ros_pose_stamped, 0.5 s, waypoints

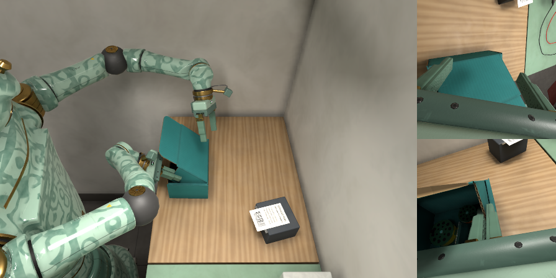R 464 90 126, 81 -24 -53, -30 -96 -2, 2. L 600 176 224, 1 -52 -86, -52 -74 44, 108. Base. Camera 405 -503 986, 18 64 -75, 96 -27 1
right_pose: {position: {x: 0.4639, y: 0.0903, z: 0.1256}, orientation: {x: 0.865, y: -0.135, z: 0.480, w: 0.064}}
right_gripper: {position: 0.0023}
left_pose: {position: {x: 0.5996, y: 0.1760, z: 0.2245}, orientation: {x: 0.928, y: -0.257, z: 0.077, w: 0.257}}
left_gripper: {position: 0.1082}
base: {forward: 0.0000, left: 0.0000, turn_left: 0.000}

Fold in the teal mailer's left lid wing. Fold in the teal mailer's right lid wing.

right_pose: {position: {x: 0.4639, y: 0.0906, z: 0.1255}, orientation: {x: 0.864, y: -0.135, z: 0.481, w: 0.064}}
right_gripper: {position: 0.0002}
left_pose: {position: {x: 0.5954, y: 0.1436, z: 0.1270}, orientation: {x: 0.899, y: -0.298, z: -0.028, w: 0.319}}
